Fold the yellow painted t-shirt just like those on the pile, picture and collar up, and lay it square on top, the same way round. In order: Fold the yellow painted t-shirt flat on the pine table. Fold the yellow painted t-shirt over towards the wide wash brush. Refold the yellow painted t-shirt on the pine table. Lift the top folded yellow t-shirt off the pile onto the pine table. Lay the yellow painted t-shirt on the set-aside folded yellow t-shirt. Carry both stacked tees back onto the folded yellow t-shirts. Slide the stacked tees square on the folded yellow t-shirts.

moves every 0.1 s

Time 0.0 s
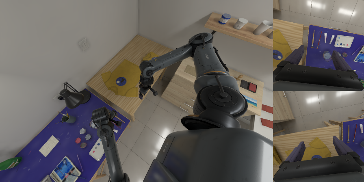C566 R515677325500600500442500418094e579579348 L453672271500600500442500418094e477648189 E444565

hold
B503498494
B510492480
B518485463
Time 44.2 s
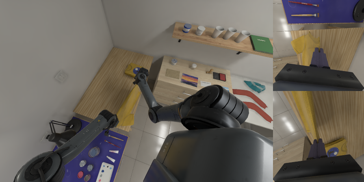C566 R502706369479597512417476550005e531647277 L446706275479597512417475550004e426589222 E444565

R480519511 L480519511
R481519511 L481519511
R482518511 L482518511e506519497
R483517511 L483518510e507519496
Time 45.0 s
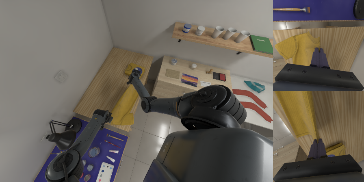C566 R486722378479597512417476550005e520639291 L431722284479597513417476550004e434605221 E444565

R487514506 L487514507
R489512507 L489512508
R490510506 L491511506e514513502
R495506503 L494507502e507510499
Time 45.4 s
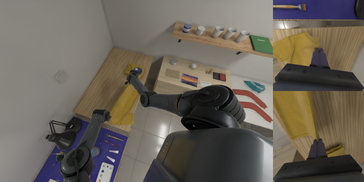C566 R481728381479597512417476550005e518636298 L425728287479597512417476550004e440610223 E444565

R498502500 L498502500
hold
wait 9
R500499501
hold
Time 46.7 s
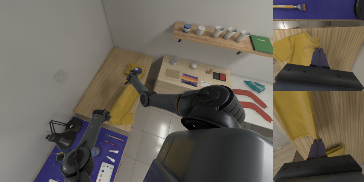C566 R481728381479597512417475550005e518635299 L425728287479597512417476550004e441611222 E444565

Re499506497 Le494502498
R500500500e499510495 Le491503497
Re499511495 Le491502497
Re499510496 Le491502498
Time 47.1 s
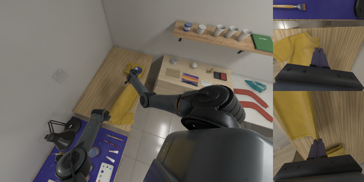C566 R481724381479597513417475550005e518635297 L425725287479597513417476550004e438609222 E444565

Re500512496 Le491503498
Re500514495 L500499500e490503497
Re500515495 L500499500e490504497
Re500517496 Le490505497
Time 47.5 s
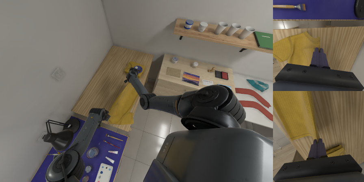C566 R481719381479597513417475550005e517636295 L425719287479597513417475550004e434605221 E444565

Re500518496 Le490505497
Re501519496 Le490506497
R500499500e501520497 Le490506497
Re502521498 Le490507497
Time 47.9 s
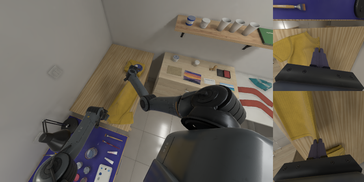C566 R481711381479597513417475550005e518637293 L425711287479597513417475550004e429600219 E444565

Re503522499 Le491508497
Re503522500 Le491508497
Re504522501 Le492508497
Re505522502 Le492508497
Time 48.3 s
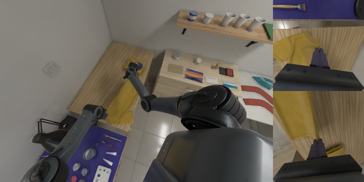C566 R481702381479597513417475550005e519638292 L425702287479597513417475550004e425594218 E444565

Re505522503 Le493508498
Re506522504 Le493508498
Re507522505 Le494508498
Re508521506 Le494508497
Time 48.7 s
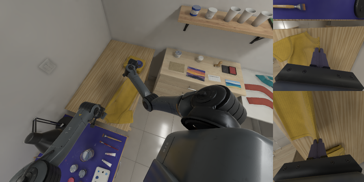C566 R481693381479597513417475550005e522638294 L425693287479597513417475550004e422589217 E444565

Re508521507 Le495509498
Re508521508 Le495509498
Re509521509 Le495509498
Re510521509 Le495508498
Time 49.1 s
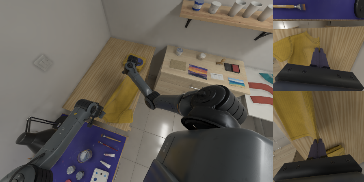C566 R481683381479597513417476550005e526639297 L425684287479597513417475550004e420584216 E444565

Re510520510 Le496509498
Re509519510 Le496509498
Re509518510 Le497508498
Re509518510 Le497508499
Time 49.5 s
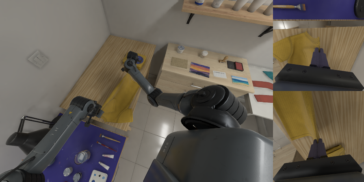C566 R481676381479597513417476550005e530640301 L425676287479597513417476550004e418580215 E444565

Re508518510 Le497508498
Re508517511 Le497509498
Re507516511 Le498509498
R499501500e506516511 Le498508499
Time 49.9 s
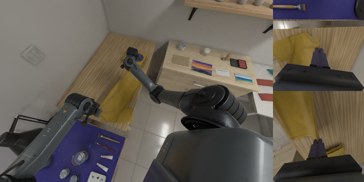C566 R481666381479597513417476550005e534638306 L425666287479597513417476550004e417574214 E444565

Re506516511 Le498508499
Re505514510 Le498508499
Re504511508 Le499506499
Re503509506 Le499505499
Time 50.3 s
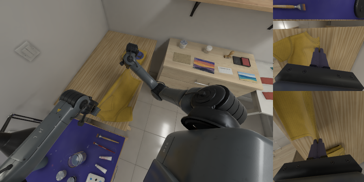C566 R481659381479597513417475550005e537637311 L425659287479597513417476550004e416570214 E444565

Re502507505 L500501500e499505499
Re502506504 Le500504499
Re501506503 Le500503499
L499501500
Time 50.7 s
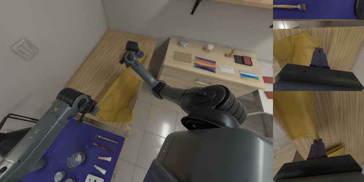C566 R481655381479597513417476550005e538636313 L425655287479597513417476550004e416568213 E444565

R500501501e501503502 Le500502500
L500501500
hold
hold
R500500500
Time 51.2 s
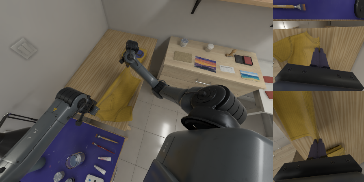C566 R481654382479597513417476550005e538635313 L425655287479597512417476550004e416568213 E444565

hold
L500500500
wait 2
R497505501 L497504502
R495509503500499500500 L493508504e502499503
R492511504 L491511505e503496505
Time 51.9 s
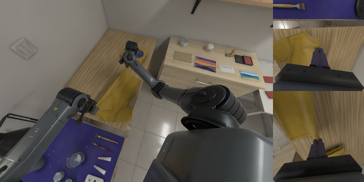C566 R480656382479597512417476550005e536636312 L424656288479597512417476550004e416568214 E444565

R490511505 L490511506e502498504
R490512506 L490512506
R489513506 L489513506
R489514506 L488513506
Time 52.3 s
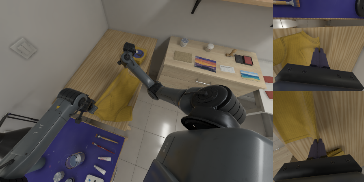C566 R475662385479597512416476549005e530634311 L419662291479597512417476550004e418569216 E444565

R488514507 L488514506
R488514507 L488515507
R488514508 L488515507
R488515507 L488515507
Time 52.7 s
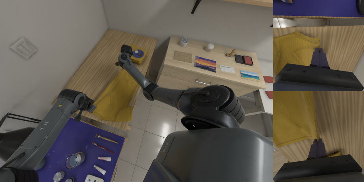C566 R470668388479597512416476549005e522632309 L414668294479597512417476550004e420573218 E444565

R488515507 L488515507
R488515507 L488515507
R488515507 L488516507
R489515507 L488515507
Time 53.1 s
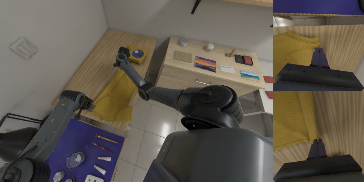C566 R465675391479597512416476549005e515628308 L409675297479597512417476550004e423578222 E444565

R489515506 L489515506
R489515506 L489515507
R489514506 L489514506
R489513506 L489513506
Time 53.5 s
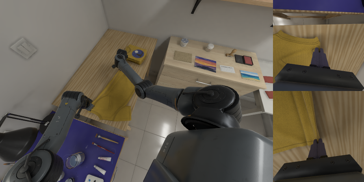C566 R460681394479597512416476549005e510623310 L404681300479597512417476550004e428583226 E444565

R490513506 L490513506
R491512505 L491512506
R492511505 L492512505
R493510505 L492512503500499500500
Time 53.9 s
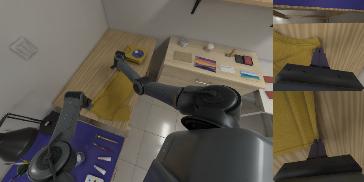C566 R456687396479597512416476549005e507618313 L400687302479597512417476550004e435588230 E444565

R493508505 L493509503
L496504504
R499501501
hold
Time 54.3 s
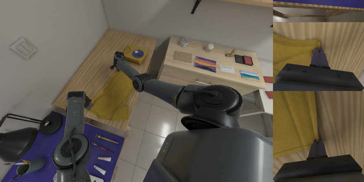C566 R454690398479597512416476549005e507614316 L398690304479597512416476549004e444593235 E444565

L500500499
hold
hold
hold
hold
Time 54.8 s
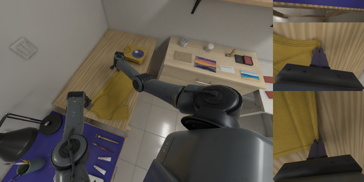C566 R454690397479597512416476549005e507614316 L398690304479597512416476549004e443593234 E444565

hold
R500501499 L499501499
hold
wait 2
R497499501500500500511 L498500500500500500512
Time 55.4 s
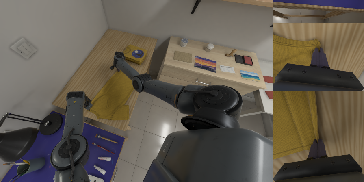C566 R454690397479597512416476549005e507615316 L398690304479597512416476549004e443593234 E444565

R494498502500500500527 L495498502500501500528e508502504
R493497504 L493497505501501501500e509502505
R493496505501501502540 L492496506501500502540
R493496505501501503533 L493497504501500502530
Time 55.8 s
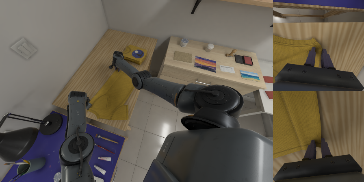C566 R451689398479597512416475549021e506611318 L395689305479597513417475549023e447594236 E444565

R495498503501500502500 L495497503501500502500
R496497503 L495497502
L498497502
R500497501 L499497501
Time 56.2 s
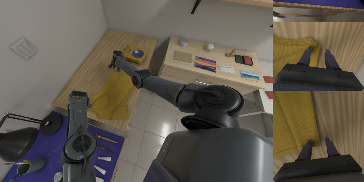C566 R449688400476596514417473549047e506609319 L393688306477596514417473549046e447594236 E444565

R500494500 L500495500e490491497
R500489499 L501490499e483485495
R500485499 L501484499e482487492
R504481498500500499500 L504480497e473487486
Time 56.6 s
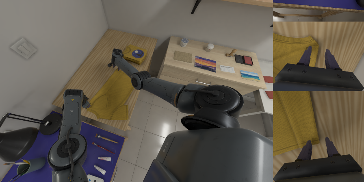C566 R449683400476596514417472549047e505611317 L393683306476596514417472549046e441589234 E444565

R509478495499500498500 L508476495499500499500
R506483495 L506480496
R502493498 L503493498500500499500
L502500500
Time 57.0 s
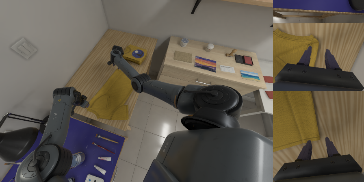C566 R452676398478597513417474549047e505614315 L396676304477596514417473549046e432584229 E444565

R501500501
hold
hold
hold
Re494492501
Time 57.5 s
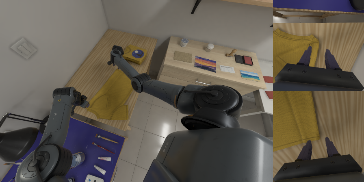C566 R452676398478597513417474549047e505614315 L396676304477596514417474549046e432584229 E444565

Re490485503
Re490482504
Re491481505
Re492481506
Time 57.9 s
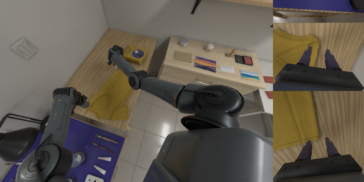C566 R452677398477597513417474549047e501607317 L396676304477596514417474549046e432584229 E444565

Re493481507
Re495481508
Re498482509
Re499482509
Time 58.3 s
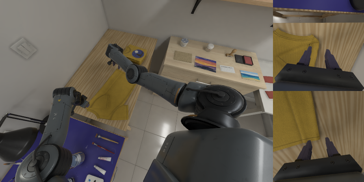C566 R452676398478597513417474549047e499599320 L396676304477596514417474549046e432584229 E444565

Re501484510
Re502485510
Re504487510
Re505489510
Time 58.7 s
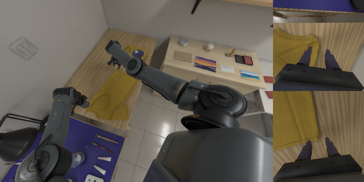C566 R452676398478597513417474549047e500592324 L396676304477596514417474549046e432584229 E444565

Re506490510
Re506492509
Re505493507
hold
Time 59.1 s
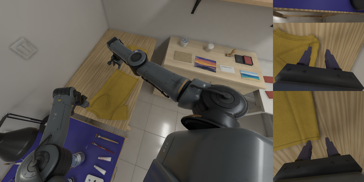C566 R452676398478597513417474549047e502588328 L396676304477596514417474549046e432584229 E444565

Re504496505
hold
Re500495501
hold
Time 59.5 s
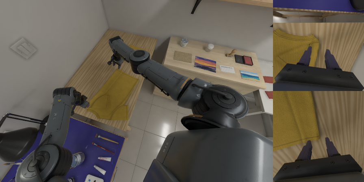C566 R452676399478597513417474549047e503587329 L396676304478596514417474549046e432584229 E444565

Re496493498
R501500499500500500492 L501500500500500500492
R506499496499500499500e488489490 L510500498499500499500
R513499492499500498500e481489485 L520499494499500498500
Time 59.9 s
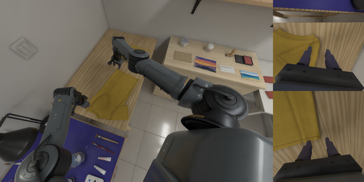C566 R453676398478597513417475549047e500583327 L398676304478597513417475549046e431584228 E444565

R518498489499500498500 L527497492499500498500
R520497488499500497500 L530496490498500497500
R522496488498500497500 L534497490498500496500
R524496489498500497500 L536497491498500497500
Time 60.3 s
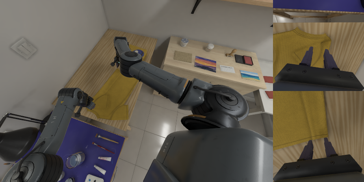C566 R462675392482598511416479550039e491580319 L411675300482598511416479550038e426583223 E444565

R525497487498500496500 L538497490498500497500
R526497485498500496500 L540497488498500496500e496500496
R526496485498500496500 L541497488498500496500e497493498
R527496485498500496500 L541496489498500496500e499488502
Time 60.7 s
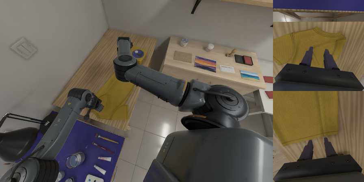C566 R472674387486599508415484550039e486579312 L426673295486599509415484550038e424582221 E444565

R528496486498500496500 L541496489498500496500e501486505
R527497485498500496500 L542496488497500496500e503485506
R527497485497500496500e495496492 L542496488497500496500e505487507
R527496486497500497500e496489496 L541496489498500496500e506487507
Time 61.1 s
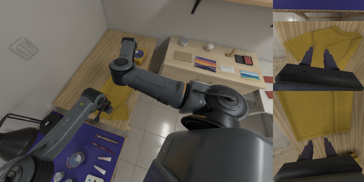C566 R484672380492599505414490550039e484578308 L445672290491599505414490551038e425576224 E444565

R525496486498500497500e497485497 L539497489498500497500e506491508
R524497486498500496500e497487496 L537497490498501497500e507494508
R523497487498500496500e498491496 L535497490498500496500e507492509
R522497488498500497500e498490499 L532497491498500497500e508493507
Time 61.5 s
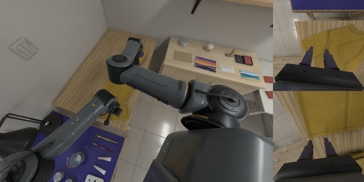C566 R496670373497600502414496551039e482572306 L464670284497600502414496551038e428572227 E444565

R519497490498500498500e500490500 L529497492498500497500
R516497492499500498500e499494500 L525498493
R510499494499500498500e499498499 L515498496
L505499499500500499500
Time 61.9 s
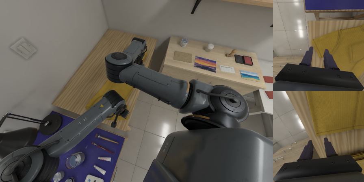C566 R503669369500600500414500551039e482569306 L474669281499600500414499551038e430572229 E444565

hold
hold
hold
hold
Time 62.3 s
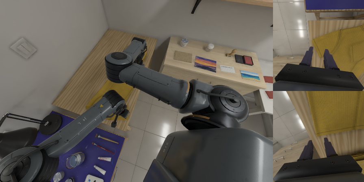C566 R503669369500600500414500551039e482569306 L474668281500600500414500551038e430572229 E444565

hold
R501500501 L500500500
hold
hold
hold
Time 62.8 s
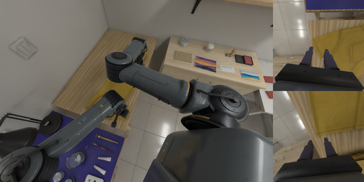C566 R503669369500600500414500551039e482569306 L474668281500600500414500551038e430572229 E444565

R499507500 L501507500
R499514500 L501514500
R499518500 L501518500
R498520500 L501520500
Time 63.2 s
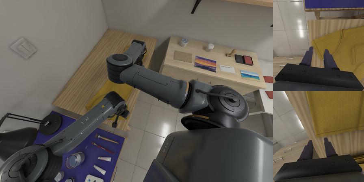C566 R503674369500600499414500551039e482572307 L474674281500600500414500551038e431575230 E444565

R498522500 L500522499
R498522500 L500522499500499500500
R498522500500499500500 L501521499
R498521500 L501521500e506509503
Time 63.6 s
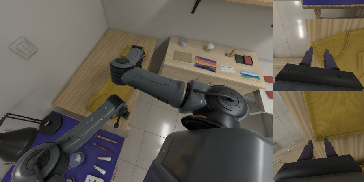C566 R502684369500600499413501550039e484578308 L475683281500600500414500550038e433582230 E444565

R499518500 L500518500e505508502
R499515501 L500515500
R499509500 L500509500
hold
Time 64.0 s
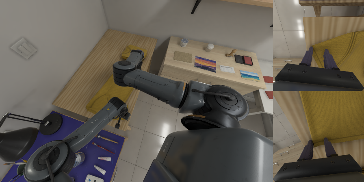C566 R501691369500600499413501550039e485583309 L475690281500600500414500550038e434585231 E444565

hold
hold
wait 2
R500501500 L500501500
R500503500 L500502500
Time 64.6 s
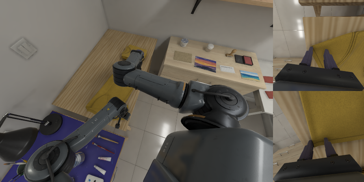C566 R501691369500600500413500550039e485583309 L475691281500600500413500550038e434585231 E444565

R501504500 L500503500
R501504500 L500503500
R500503500 L500502500
R500503500500500500497 L500502500
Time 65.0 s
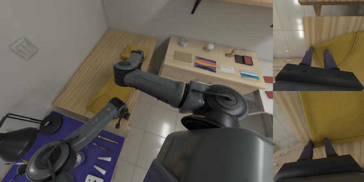C566 R501692369500600500413500550039e486584309 L475692281500600500414500550038e435586231 E444565

R500504500500500500490 L500503500
R500504499500500500490 L500504500
R500504499500500500490
R501503499
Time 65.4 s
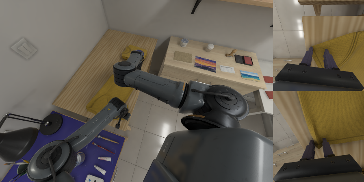C566 R501692370499600500413499550029e486584309 L475692281500600500414500550038e435587231 E444565

R502503498499500499509
hold
hold
hold
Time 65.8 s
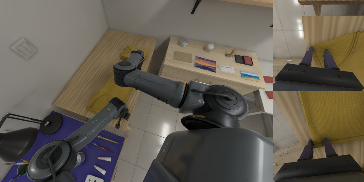C566 R501692370500600500413500550038e486584309 L475692281500600500414500550038e435587231 E444565

hold
hold
R501503499500500500493 L501503499500500500492
hold
hold
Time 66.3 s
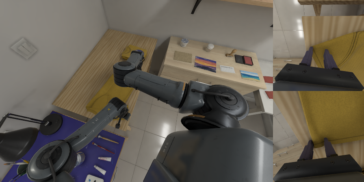C566 R501692370499600500413499550038e485584309 L475692281500600500414500550038e435587231 E444565

hold
L500503499
R501503498
R501503498499500499492 L500503499500500500493
